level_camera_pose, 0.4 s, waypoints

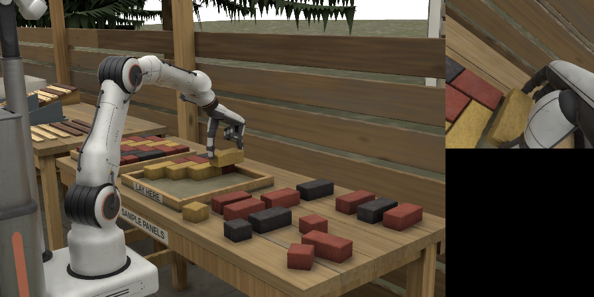R -5 516 1988, 0 100 0, 80 0 60, 77, tips 22 1 177, 21 133 178, 9 64 89, -14 60 80, -31 60 73. Base. Camera 630, -1 25 97, 100 3 0
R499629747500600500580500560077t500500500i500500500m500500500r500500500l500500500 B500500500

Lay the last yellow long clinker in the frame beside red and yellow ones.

R499638747500600500580500560062t501539499i503461499l501500500
